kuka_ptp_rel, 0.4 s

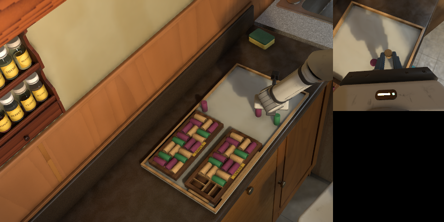R joints -5 10 137 -72 32 121, 486 -73 966, 38 -47 -80, -79 -61 -1, 21. Torso joints 475. Base. Camera -170 787 2174, 56 -36 -74, -66 -74 -14

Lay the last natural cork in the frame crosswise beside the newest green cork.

PTP_REL {A1 -0.49, A2 -5.79, A3 -6.71, A4 36.60, A5 5.62, A6 -29.79}
GRIP(14.8)
